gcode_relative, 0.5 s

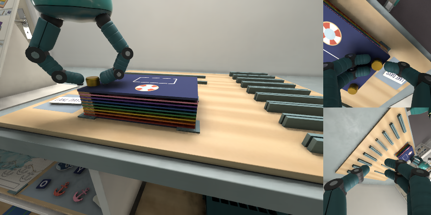R 517 -361 1016, -6 59 -80, -73 52 44, 27, tips 0 -23 145, 12 22 146, -12 21 146. L 361 177 840, 0 -1 -100, -59 81 -1, 22, tips 0 20 129, 12 -19 131, -12 -19 131. Base. Head 13 25. Camera 180 21 896, 88 21 -42, 23 -97 0

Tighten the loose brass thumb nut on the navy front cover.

T1 G91 G1 X0.0 Y0.0 Z0.0 A0.0 B0.0 C0.0 S26.8
T2 G91 G1 X0.1 Y-0.3 Z-1.0 A0.4 B0.5 C55.7 S21.4
